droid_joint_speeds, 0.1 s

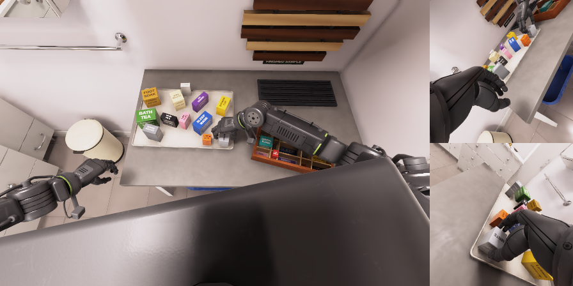R joints 17 38 -48 96 60 -50 -37, 419 -114 59, 0 0 -100, 36 93 0, 50, tips 13 8 105, 20 70 106, 5 71 105, -8 34 56, -18 32 50. L joints 4 88 -58 125 2 -12 57, 323 284 140, 8 -6 -99, -78 61 -10, 12, tips 13 -26 105, 20 -52 105, 6 -51 105, -9 -34 56, -18 -33 50. Torso joints 881. Base. Head -12 66. Camera 111 -11 727, 40 -8 -91, -20 -98 0

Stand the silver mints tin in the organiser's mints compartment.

[0.00, -0.01, 0.00, -0.02, 0.00, 0.01, -0.01, 0.50, 0.000, 0.000, 0.000, 0.000, 0.000, 0.000, 0.000, 0.000, 0.000, 0.000, 0.000, 0.000, 0.000, 0.000, 0.000, 0.00, 0.00, 0.00, 0.00, 0.00, 0.00, 0.00, 0.85, 0.000, 0.000, 0.000, 0.000, 0.000, 0.000, 0.000, 0.000, 0.000, 0.000, 0.000, 0.000, 0.000, 0.000, 0.000, 0.000, 0.000, 0.000, 0.00, 0.00, 0.00]
